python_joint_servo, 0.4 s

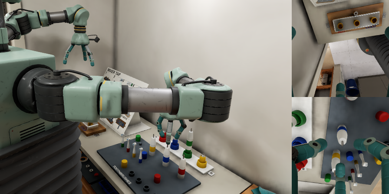R joints 92 60 -96 108 -123 102 56, 463 -332 142, 0 0 -100, -77 64 0, 49, tips 0 -33 146, 28 16 147, -28 16 147. L joints 114 35 -101 71 -116 123 -98, 576 271 338, 0 0 -100, 0 -100 0, 142, tips 0 82 147, 71 -41 147, -71 -41 147. Torso joints 376. Base. Camera -285 -644 593, 81 47 -34, 52 -85 7
right.servo_j([1.607, 1.043, -1.684, 1.883, -2.143, 1.788, 0.976])
right.gripper.move(0.049)
right.move_thumb(0.000, -0.033, 0.146)
right.move_index(0.028, 0.016, 0.147)
right.move_middle(-0.028, 0.016, 0.147)
left.servo_j([1.989, 0.617, -1.762, 1.233, -2.016, 2.151, -1.710])
left.gripper.move(0.142)
left.move_thumb(0.000, 0.082, 0.147)
left.move_index(0.071, -0.041, 0.147)
left.move_middle(-0.071, -0.041, 0.147)
torso.move(0.376)
base.move(0.000, 0.000, 0.000)

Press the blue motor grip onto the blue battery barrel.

right.servo_j([1.596, 1.047, -1.684, 1.894, -2.142, 1.781, 0.981])
right.move_thumb(0.000, -0.032, 0.146)
left.servo_j([1.989, 0.617, -1.762, 1.234, -2.016, 2.151, -1.709])
